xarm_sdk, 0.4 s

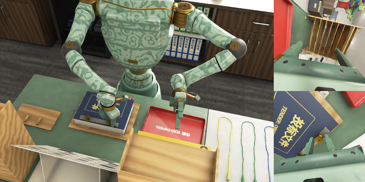R 552 -19 81, -1 0 -100, 60 80 -1, 36. L 545 303 171, 97 11 -21, 21 1 98, 110. Base. Camera 1249 269 1147, -65 -14 -75, -22 98 0
right.set_servo_cartesian([551.8, -18.7, 80.8, -179.6, -0.1, 142.9])
right.set_gripper_position(281)
left.set_servo_cartesian([544.8, 303.1, 170.6, 102.3, -1.0, 96.2])
left.set_gripper_position(850)
base.move(0.0, 0.0, 0.0)

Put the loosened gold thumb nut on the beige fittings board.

right.set_servo_cartesian([552.0, -18.5, 80.5, -179.6, -0.1, 125.9])
right.set_gripper_position(2)
left.set_servo_cartesian([544.6, 303.1, 170.5, 102.3, -1.0, 96.2])
base.move(0.0, 0.1, 0.0)
